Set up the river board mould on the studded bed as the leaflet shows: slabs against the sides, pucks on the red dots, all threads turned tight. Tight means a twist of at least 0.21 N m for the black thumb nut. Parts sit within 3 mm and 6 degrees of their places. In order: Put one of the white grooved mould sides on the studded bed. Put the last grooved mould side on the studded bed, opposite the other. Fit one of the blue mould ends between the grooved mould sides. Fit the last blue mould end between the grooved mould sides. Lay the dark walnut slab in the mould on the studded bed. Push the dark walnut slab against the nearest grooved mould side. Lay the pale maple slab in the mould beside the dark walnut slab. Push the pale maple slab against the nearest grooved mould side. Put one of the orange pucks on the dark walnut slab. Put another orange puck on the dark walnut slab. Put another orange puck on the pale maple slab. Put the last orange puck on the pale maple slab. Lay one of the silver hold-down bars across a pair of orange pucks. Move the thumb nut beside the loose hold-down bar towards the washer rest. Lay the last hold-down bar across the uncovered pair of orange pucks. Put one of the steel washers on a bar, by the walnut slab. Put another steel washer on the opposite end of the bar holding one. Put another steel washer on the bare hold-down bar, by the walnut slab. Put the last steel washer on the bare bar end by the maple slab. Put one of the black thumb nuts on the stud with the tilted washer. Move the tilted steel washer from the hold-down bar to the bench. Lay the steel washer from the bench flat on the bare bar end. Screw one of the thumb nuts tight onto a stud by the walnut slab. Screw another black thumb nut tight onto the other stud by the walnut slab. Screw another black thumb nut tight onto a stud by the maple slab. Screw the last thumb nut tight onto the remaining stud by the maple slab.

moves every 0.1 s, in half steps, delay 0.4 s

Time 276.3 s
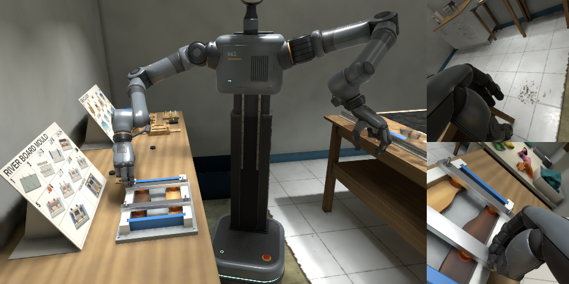C521 R422628487499600501516501401001t517536622i524553623m506555623r486543556e414559597 L619596473500600500416500554039t517481624i526425625m506426625r487460566e652507545

Rt501509498m500498500
R498500494t501510497
R498506494
R501500497500500500500t500509497
hold
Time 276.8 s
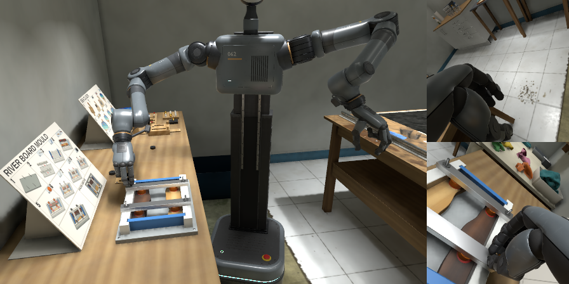C521 R422627486499600500515500401002t518535623i524552623m506554623r486543556e414559597 L619596473500600500416500554039t517481624i526425625m506426625r487460566e652507545

hold
hold
hold
hold
R499498491
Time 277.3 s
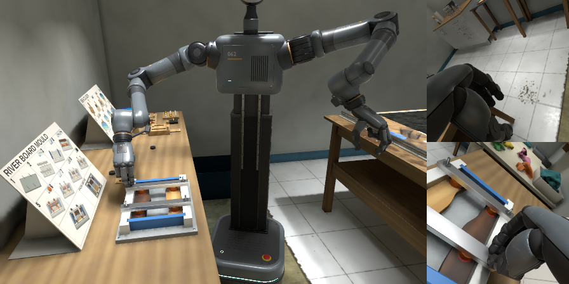C521 R422628487499600500515500401000t518536623i524552623m506553623r486543556e414559597 L619596473500600500416500554039t517481624i526425625m506426625r487460566e652507545

R498498489497500499500
R497498488i500498500
R497498488
R498498487
R501500490
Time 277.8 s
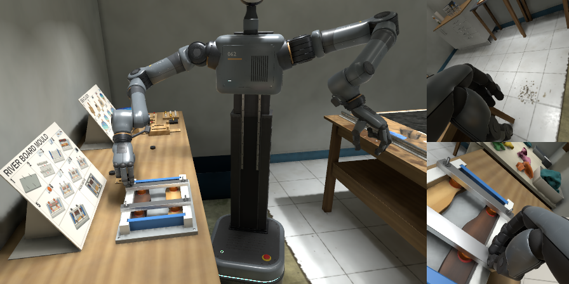C521 R422628486500600500515500401001t518535623i524551623m506553623r486543556e414559596 L619596473500600500416500554039t517481624i526425625m506426625r487460566e652507545

R502500492
hold
R501500494
hold
R499500496
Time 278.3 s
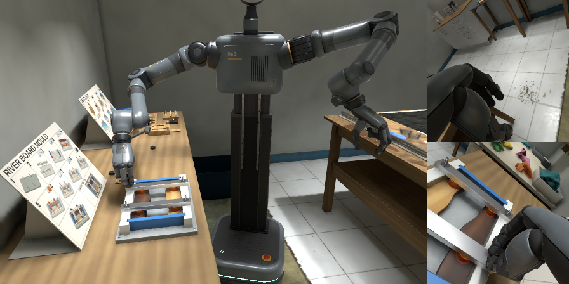C521 R422628486500600500515500401002t518532624i524550623m506553623r486543556e414560596 L619596473500600500416500554039t517481624i526425625m506426625r487460566e652507545

R497500495
R496500493
hold
R498498489
hold
